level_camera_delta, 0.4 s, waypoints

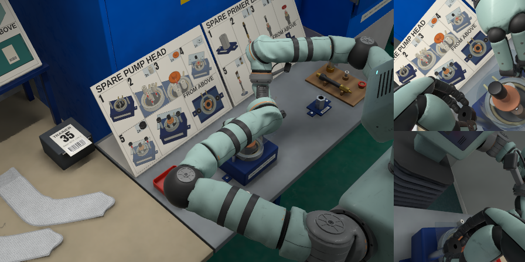R 164 1026 1043, 0 100 -1, -7 -1 -100, 23, tips 12 21 105, 15 58 106, 1 56 105. L 77 1025 959, -1 100 1, 74 1 -68, 23, tips 15 -22 104, 22 -56 105, 4 -58 105. Base. Camera 1160, -2 71 70, 100 3 0

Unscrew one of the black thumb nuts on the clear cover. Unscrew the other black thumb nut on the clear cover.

R501501499501591499513t499492499i502505500m502507500 L500500498499591500513t499506501i499493500m501495500 B500500500
